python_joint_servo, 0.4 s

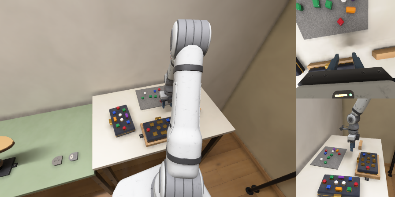R joints 25 37 114 0 29 -14, 503 -203 83, 0 0 -100, -18 -98 0, 42. Torso joints 587. Base. Camera -1 122 778, 64 -24 -73, -35 -94 0
arm.servo_j([0.430, 0.653, 1.981, -0.004, 0.502, -0.244])
arm.gripper.move(0.042)
torso.move(0.587)
base.move(0.000, 0.000, 0.000)

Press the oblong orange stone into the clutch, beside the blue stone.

arm.servo_j([0.422, 0.842, 1.625, -0.004, 0.665, -0.151])
